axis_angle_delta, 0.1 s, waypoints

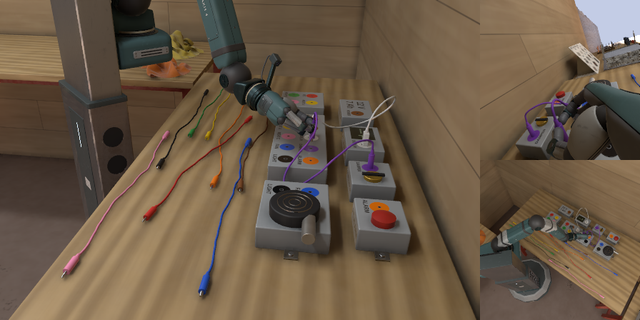R 148 -694 108, 62 -66 -43, -70 -71 8, 1, tips 17 36 106, 18 59 108, 6 45 63. Base. Camera -498 -1288 481, 53 71 -46, 80 -60 0

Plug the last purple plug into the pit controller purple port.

position: 0.9 0.9 -0.3; rotation: 0.13 0.99 -0.07 0.2; gripper: 0.0; thumb: 0.0 0.4 -0.2; index: 0.0 -0.3 -0.1; middle: 0.0 -0.2 0.1
base: 0.0 0.0 0.0
